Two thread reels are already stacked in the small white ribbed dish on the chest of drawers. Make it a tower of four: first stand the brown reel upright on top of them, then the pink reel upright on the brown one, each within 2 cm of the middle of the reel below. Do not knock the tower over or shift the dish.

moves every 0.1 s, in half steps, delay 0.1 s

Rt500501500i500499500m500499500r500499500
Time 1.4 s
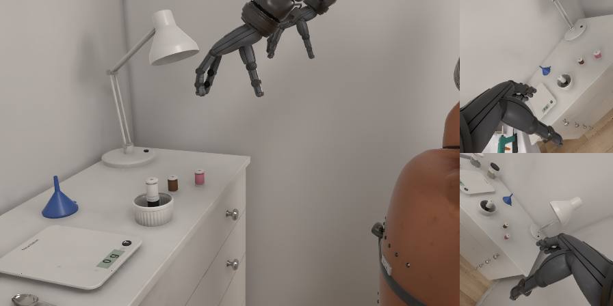C518 R536522513499600500404499529081t513490603i518589604m503590605r489590602e628449481 L500531434500600501596500472081t513510603i518411604m503411605r489410602e566450370

R490506499t500512501i500488501m500488500r500488500
R473516495t500511501i500486501
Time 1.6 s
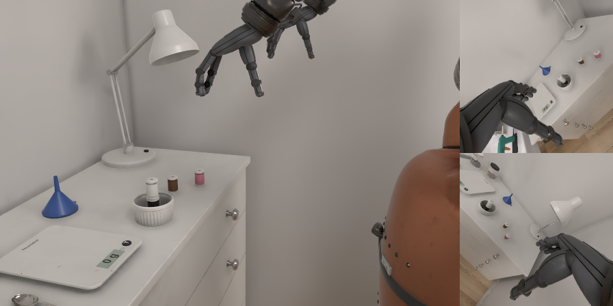C518 R536522513499600500404499529081t513491604i518588605m503589605r489589602e628449481 L500531434500600501596500472081t513510603i518411604m503411605r489410602e566450370

R449530493t500514501i500487501m500488500r500489500
R430544491t500512500i500489500m500488500r500489500
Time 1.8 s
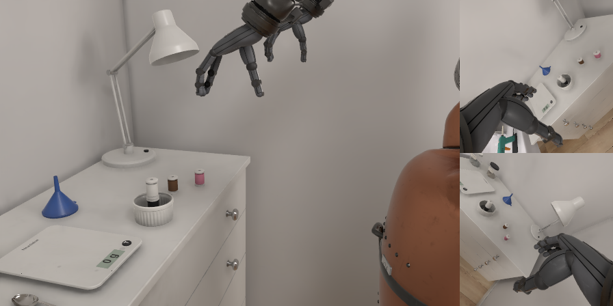C518 R532525512499600500404499529066t513500604i518577605m503579605r489579602e626450482 L500532434500600501596500472081t513510603i518411604m503411605r489410602e566450370

R418554489t500505500i500498500m500498500r500493500
R414558489t501519498i500490499m500495499r500493500
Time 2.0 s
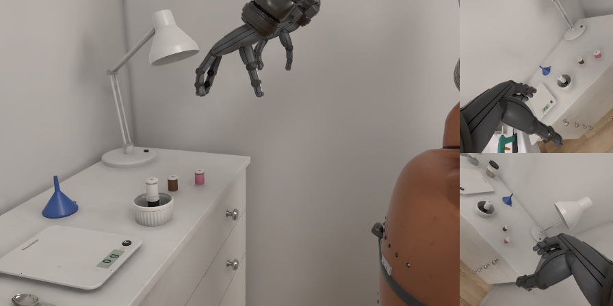C518 R524530511500600500404500529052t513507605i518571606m503573605r490573602e618451485 L500532434500600501596500472081t513510603i518411604m503411605r489410602e566450370

R416560489t500504500i500498500m500498500r500496500
R418560489t501520497i500488499m500492499
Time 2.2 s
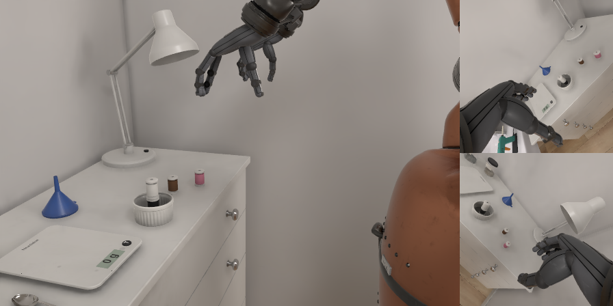C518 R514537510500600500404500529043t513514604i518568605m503572605r490570602e607453488 L500532434500600501596500472081t513510603i518411604m503411605r489410602e566450370

R418562489t500495500i500501500m500496500
R418564489502500500500m500498500
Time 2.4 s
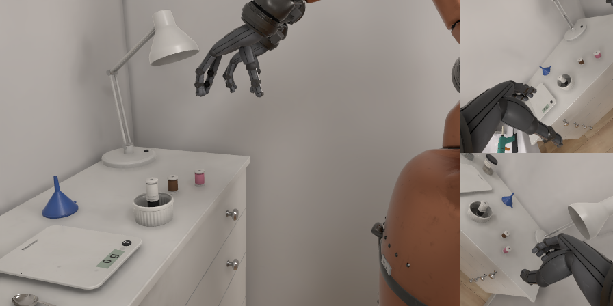C518 R505544508500600500404500529033t513520604i518563605m503568605r490568602e597457488 L500532434500600501596500472081t513510603i518411604m503411605r489410602e566450370

R418566489
R420566490
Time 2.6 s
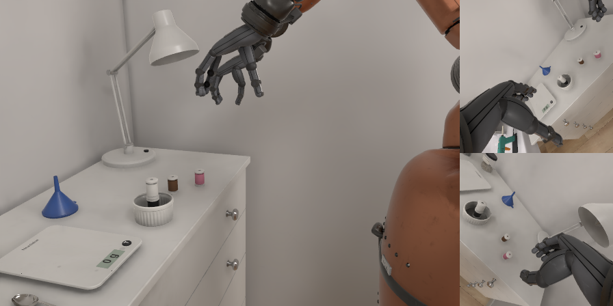C518 R496551507500600500404500529040t513514604i518566605m503567605r490568602e586462488 L500532434500600501596500472081t513510603i518411604m503411605r489410602e566450370

R422568490
R424570490
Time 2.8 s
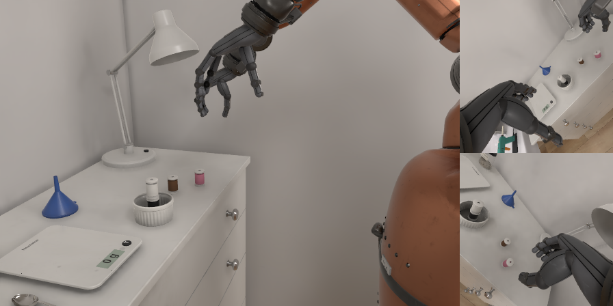C518 R487559506500600500404500529043t513512604i518567605m503567605r490568602e577468487 L500532434500600501596500472081t513510603i518411604m503411605r489410602e566450370

R426572489
R426576491
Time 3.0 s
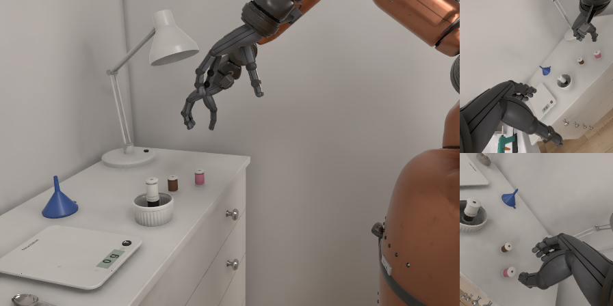C518 R479567505500600500404500529043t513511604i518567605m503567605r490568602e568476487 L500532434500600501596500472081t513510603i518411604m503411605r489410602e566450370

R432576491
R438576492
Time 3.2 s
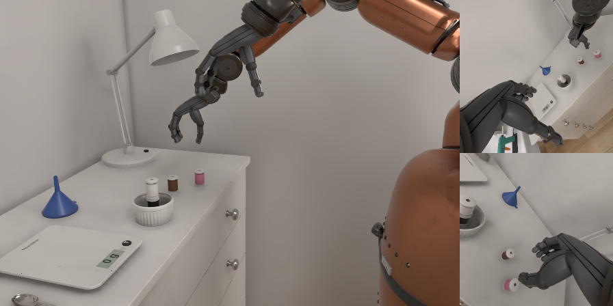C518 R471575504501600500404501529043t513511604i518567605m503567605r490568602e561485486 L500532434500600501596500472081t513510603i518411604m503411605r489410602e566450370

R453566492
R469550496
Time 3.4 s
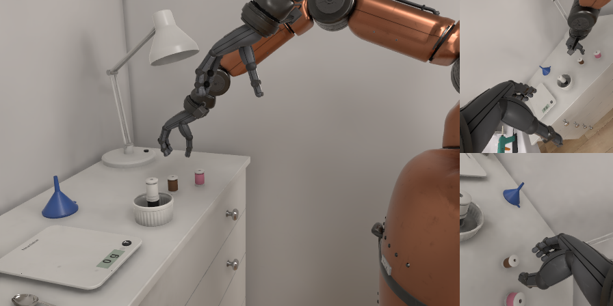C518 R464584503501600500404501529043t513511604i518567605m503567605r490568602e555495485 L500532434500600501596500472081t513510603i518411604m503411605r489410602e566450370

R484528498
L502498500
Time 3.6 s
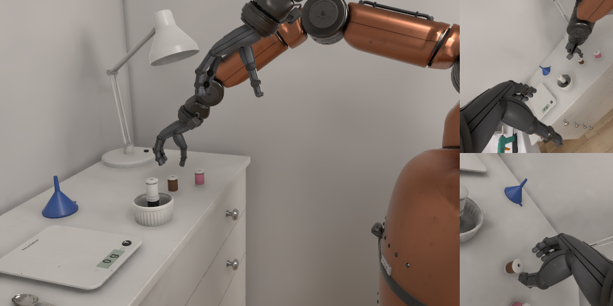C518 R462589503500600500404500529043t513511604i518567605m503567605r490568602e552502484 L500532434500600501596500472081t513510603i518411604m503411605r489410602e566450370

R500500500
hold
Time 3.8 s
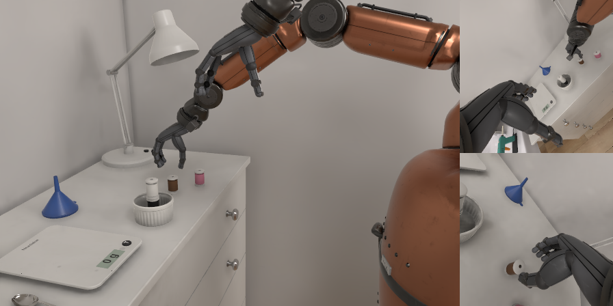C518 R461589503500600500404500529043t513511604i518567605m503567605r490568602e551504484 L500531434500600501596500472081t513510603i518411604m503411605r489410602e566450370

hold
R502508500
R504520498
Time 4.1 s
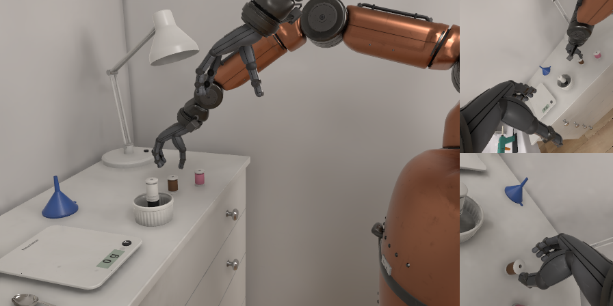C518 R461589503500600500404500529043t513511604i518567605m503567605r490568602e551504484 L500531434500600501596500472081t513510603i518411604m503411605r489410602e566450370

R504534498
R504544499
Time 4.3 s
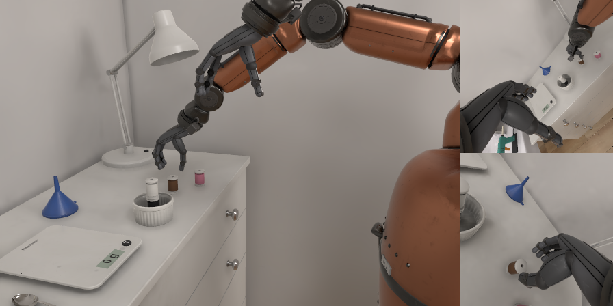C518 R462592502500600500404500529043t513511604i518567605m503567605r490568602e551505484 L500531434500600501596500472081t513510603i518411604m503411605r489410602e566450370

R502544500
R502536500t500501500i500499500m500499500r500499500
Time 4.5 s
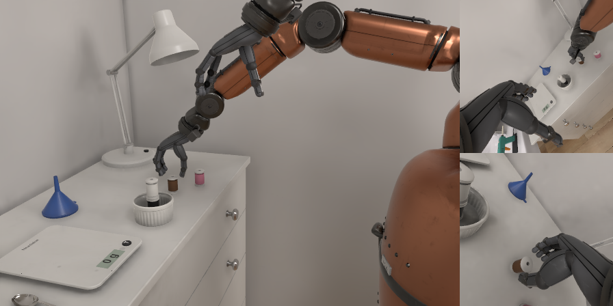C518 R462596502500600500404500529043t513511604i518567605m503567605r490568602e550508484 L500531434500600501596500472081t513510603i518411604m503411605r489410602e566450370

R502526500t500512500i500488500m500488500r500488500
R500516500
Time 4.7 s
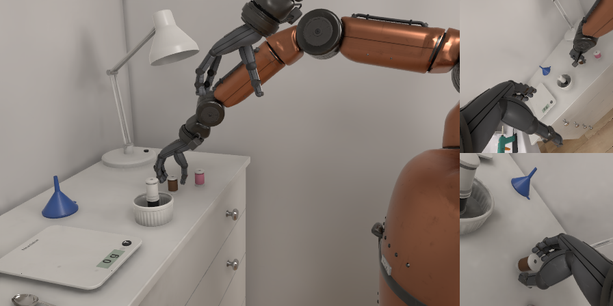C518 R462601502500600500404500529043t513511604i518567605m503567605r490568602e549511484 L500531434500600501596500472081t513510603i518411604m503411605r489410602e566450370

R500508500t500506500i500494500m500494500r500494500
Rt500504500i500498500r500495500
